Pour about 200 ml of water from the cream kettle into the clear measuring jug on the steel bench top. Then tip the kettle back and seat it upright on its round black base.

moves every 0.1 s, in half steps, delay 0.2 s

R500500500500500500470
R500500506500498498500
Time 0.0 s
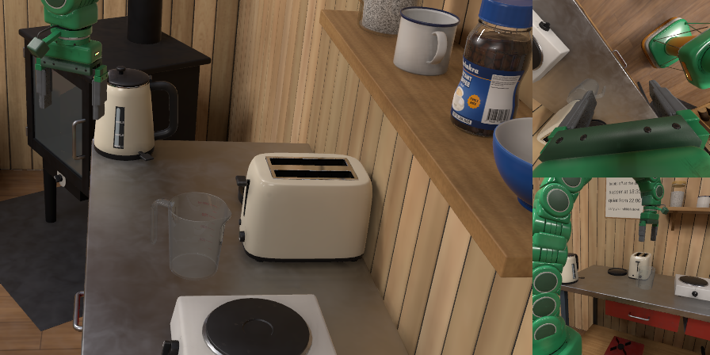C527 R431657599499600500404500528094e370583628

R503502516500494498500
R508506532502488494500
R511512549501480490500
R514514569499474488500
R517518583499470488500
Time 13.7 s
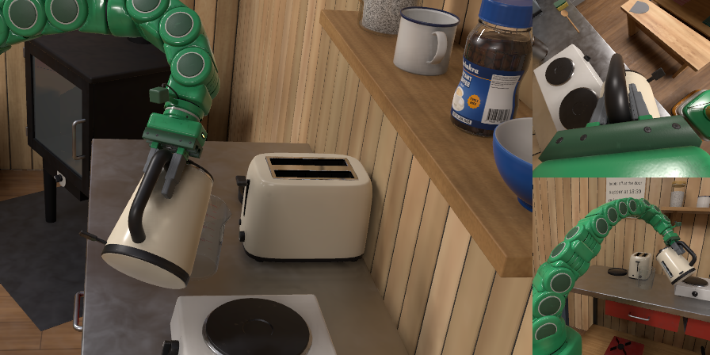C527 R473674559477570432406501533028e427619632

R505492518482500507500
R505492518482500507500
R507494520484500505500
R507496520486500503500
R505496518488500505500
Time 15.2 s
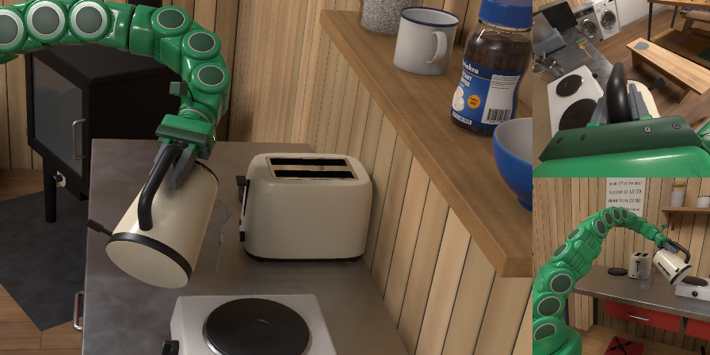C527 R476673567471545415405501533028e433629646

R503490510488500505500
R503490512486500505500
R505488514486500505500
R505488514486500505500
R503488512486500503500
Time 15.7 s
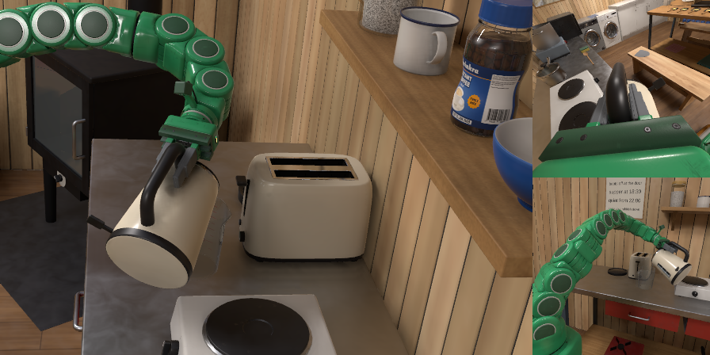C527 R477672569470536412405501532028e434633650

R502490508
R502490504494498502500
hold
hold
hold
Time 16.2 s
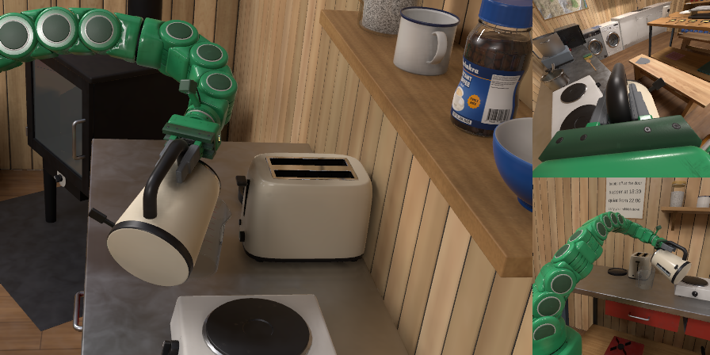C527 R478671571470529409405501532028e435636653

R500496500494500500500
hold
hold
R500492504496502502500
R500490506492500502500
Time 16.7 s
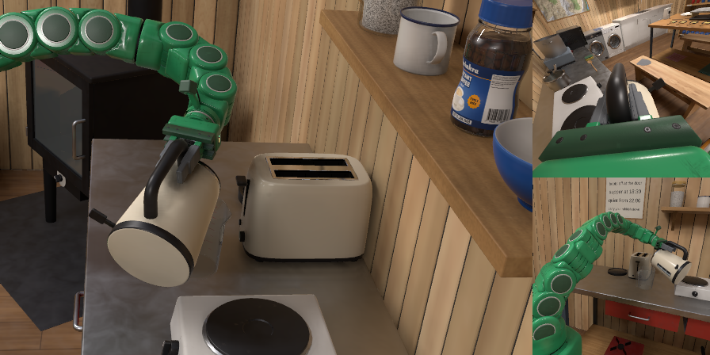C527 R478671571470528409405501531028e435637653

R500492506490500503500
R500492504
hold
hold
hold
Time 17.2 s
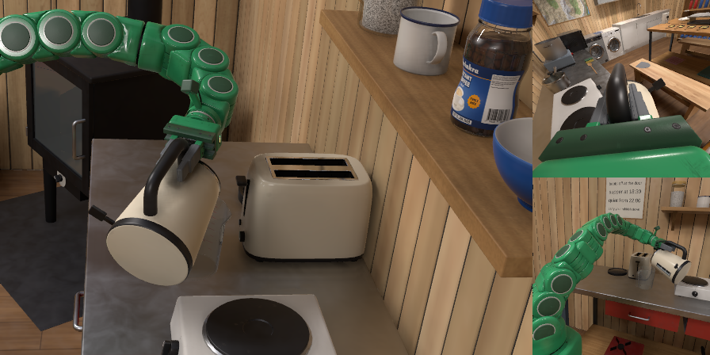C527 R478671572469525408405501532028e436638654

hold
hold
R498492500
hold
R500492502
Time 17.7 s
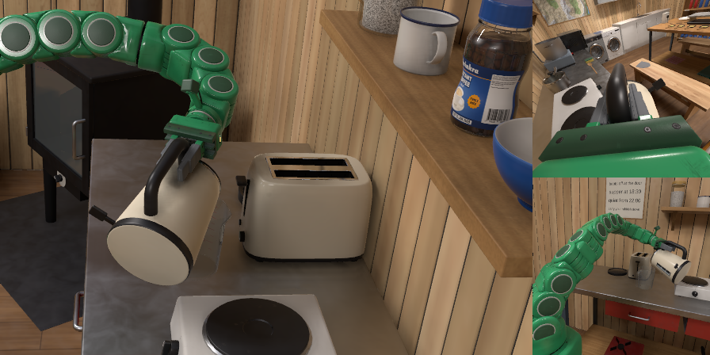C527 R478670572469525408405501532028e436638654

hold
R500494500494500502500
hold
hold
R500492504494500500500
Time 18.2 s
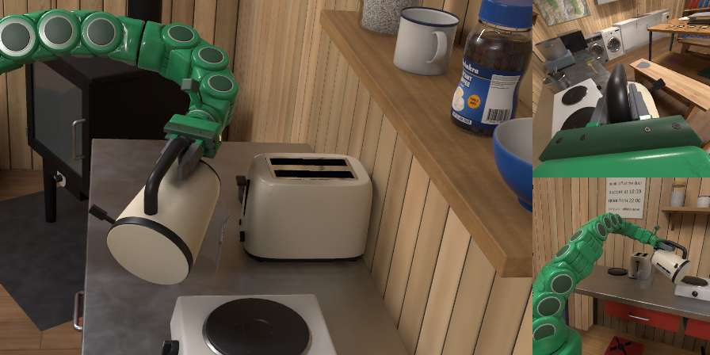C527 R478670572469524408405501532028e436638654

R500490508492500502500
R502490508492500502500
R502490506492500502500
hold
hold
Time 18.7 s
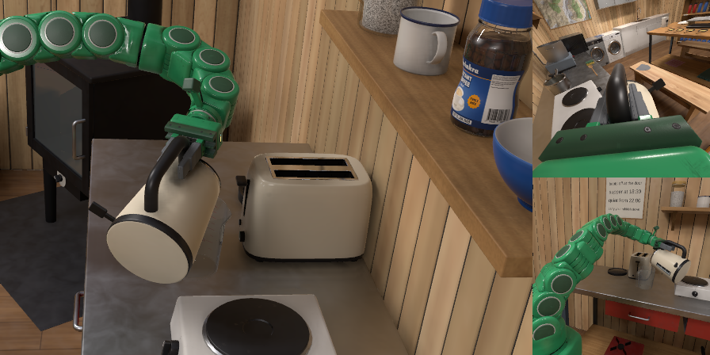C527 R478670573469522408405501532028e436640655

hold
hold
hold
R500492504492500502500
R500490506490500503500
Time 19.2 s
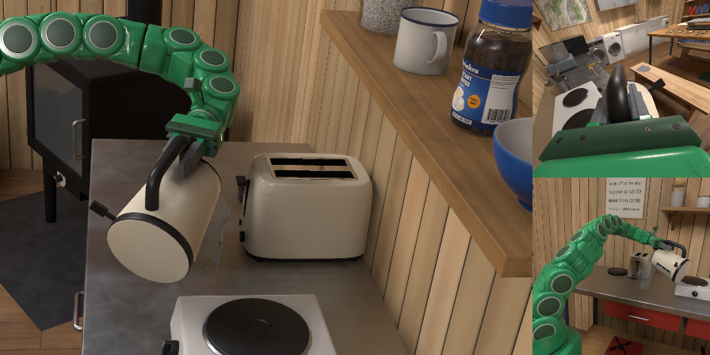C527 R478669574469521407405501532028e437640655

R502488508490500503500
R502488506492500502500
R500490506492500502500
R500490506490500503500
R502488506490500503500
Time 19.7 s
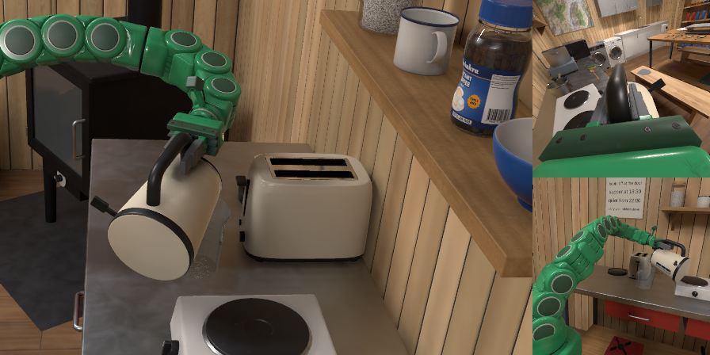C527 R479668575469517407405501532028e437642656

R502488506490500503500
R502488506490500503500
R502490508490498503500
R502490508490498503500
R502490508490500505500
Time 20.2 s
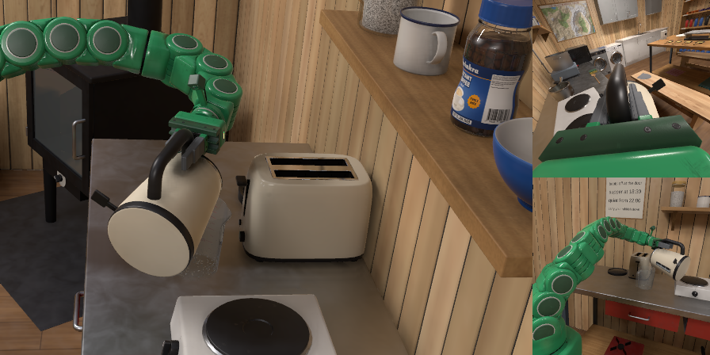C527 R479667577468511406405501532028e438644658

R502490506
R502490506490500503500
R500490504
R500492504492500502500
hold
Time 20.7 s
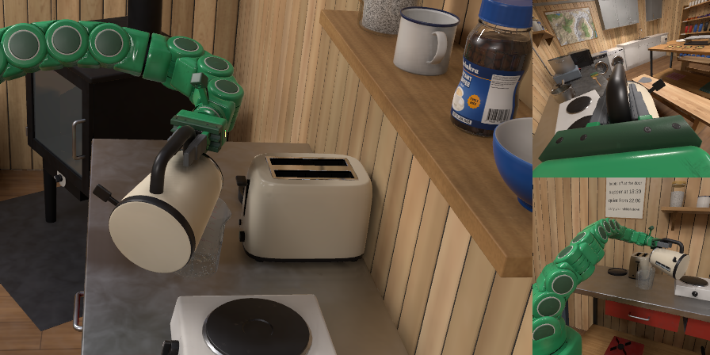C527 R480665578468507405405501532028e438646659

hold
hold
hold
hold
hold
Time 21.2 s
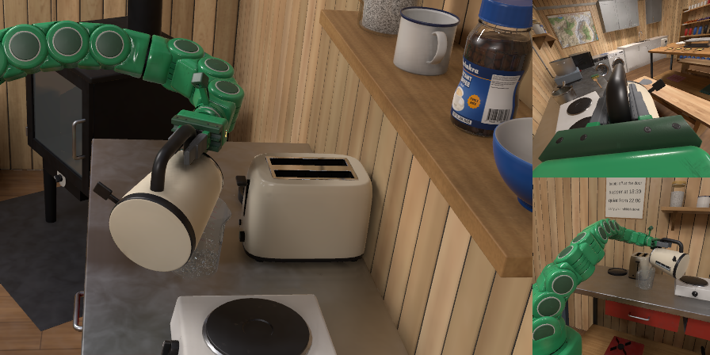C527 R480665579468505405405501532028e438647659

hold
hold
hold
hold
hold
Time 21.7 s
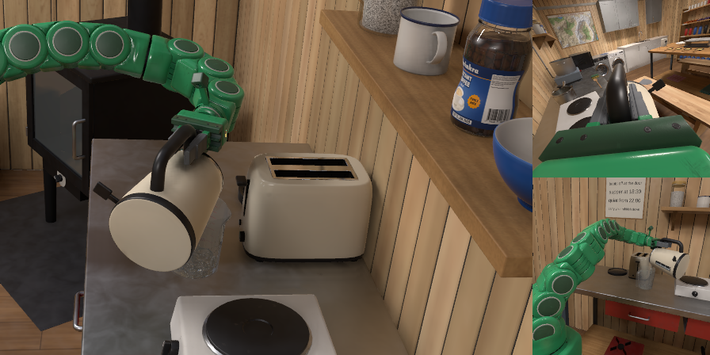C527 R480665579468505405405501532028e438647659

hold
hold
hold
hold
hold
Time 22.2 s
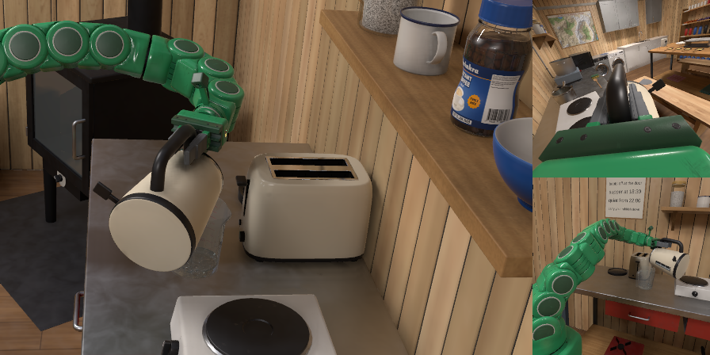C527 R480665579468505405405501532028e438647659

hold
hold
hold
hold
hold
